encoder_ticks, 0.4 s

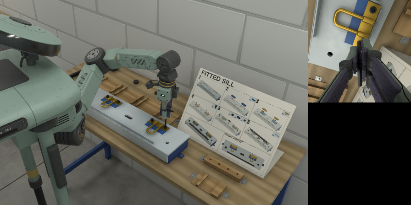R joints -41 103 66 115 67 106 162, 598 -126 141, -2 3 -100, 88 47 0, 5. Torso joints 618. Base. Camera -156 -898 976, 54 60 -59, 75 -67 1
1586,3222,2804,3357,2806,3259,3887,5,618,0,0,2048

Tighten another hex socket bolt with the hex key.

1584,3242,2800,3346,2789,3256,3858,0,617,0,0,2048
